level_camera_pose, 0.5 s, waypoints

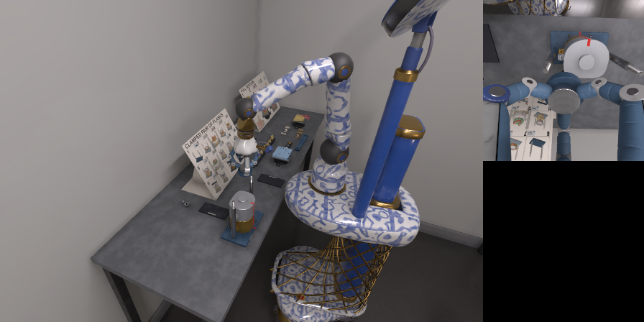R 14 641 852, -1 100 1, -80 0 -60, 33, tips 0 -25 133, 22 13 132, -20 12 132. Base. Camera 902, 0 58 82, 100 0 0
R504660463499600501420500440033t500500500i500500500m500500500 B500500500

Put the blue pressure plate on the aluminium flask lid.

R502678450499600500420499440019t500516490i481486485m518490487
